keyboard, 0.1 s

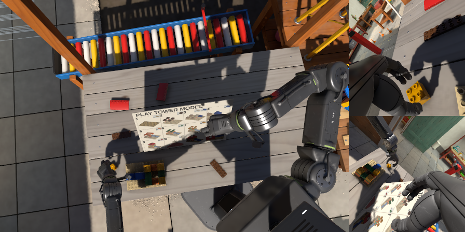R 151 785 84, 0 100 0, -99 0 -13, 42, tips 13 12 104, 20 67 106, 6 66 105, -8 34 55, -18 33 50. L -290 1137 -58, 0 100 0, 64 0 -77, 42, tips 13 -12 104, 20 -66 105, 6 -66 105, -8 -34 55, -18 -33 50. Base. Camera 1933, 1 98 17, 100 -1 0

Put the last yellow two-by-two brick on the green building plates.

R> x1 L> f3 x10 thumb 0 -1 0 index 0 1 0 middle 0 1 0
